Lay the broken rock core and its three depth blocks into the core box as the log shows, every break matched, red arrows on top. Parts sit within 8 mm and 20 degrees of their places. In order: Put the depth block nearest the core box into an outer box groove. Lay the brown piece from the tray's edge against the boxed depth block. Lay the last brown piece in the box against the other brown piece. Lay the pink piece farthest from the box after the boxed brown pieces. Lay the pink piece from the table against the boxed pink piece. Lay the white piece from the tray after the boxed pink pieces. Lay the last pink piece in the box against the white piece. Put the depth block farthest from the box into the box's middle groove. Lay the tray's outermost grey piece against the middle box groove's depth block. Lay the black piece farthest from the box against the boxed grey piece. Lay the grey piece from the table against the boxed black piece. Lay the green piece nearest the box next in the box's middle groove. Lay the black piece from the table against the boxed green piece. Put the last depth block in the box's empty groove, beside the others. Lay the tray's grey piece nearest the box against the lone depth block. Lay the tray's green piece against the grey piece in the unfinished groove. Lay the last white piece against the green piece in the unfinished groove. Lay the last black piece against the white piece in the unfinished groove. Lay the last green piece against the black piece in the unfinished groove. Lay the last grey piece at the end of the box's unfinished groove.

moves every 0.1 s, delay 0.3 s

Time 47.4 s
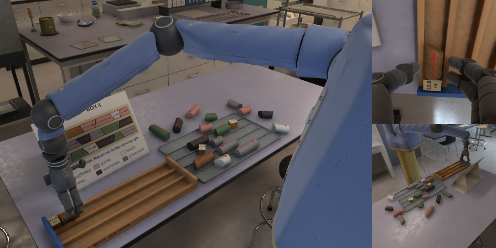C530 R403691445498600499565500424048t500464676i515534678m485534678e489563499

R556497538e535496552
R556499537e536496548
R557501537
R557500537500500498500
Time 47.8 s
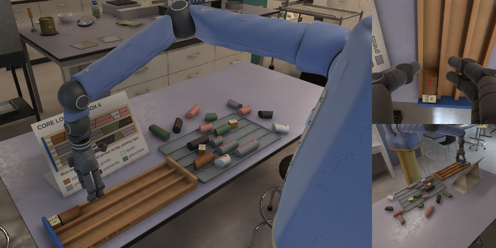C530 R421684458497600499565501424048t500464676i515534678m485534678e500555518

R557499538
R557499537e545498541
R556499537e547496539
R555499537e550496537
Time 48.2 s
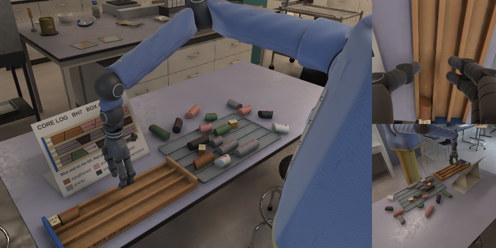C530 R444684473498600500565501424048t500464676i515534678m485534678e517553538

R556500537e553498536
R557500537e556499534
R556498537e556498530
R557499537
